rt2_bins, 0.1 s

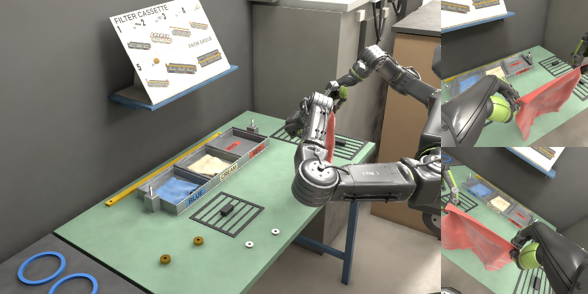R 419 -165 261, -1 21 -98, 100 4 0, 0, tips 15 45 121, 23 56 124, 6 54 123, -10 43 56, -22 42 51. L 443 36 251, -11 -45 -88, -97 23 0, 0, tips 16 -44 122, 24 -57 125, 5 -56 124, -10 -43 56, -22 -42 51. Base. Camera -1 1255 915, 47 -74 -48, -86 -51 -5

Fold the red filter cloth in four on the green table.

0 130 128 120 128 128 128 255 128 128 128 128 128 128 128 128 128 128 128 128 128 128 128 130 128 121 128 128 128 255 128 128 128 128 128 128 128 128 128 128 128 128 128 128 128 128 128 128
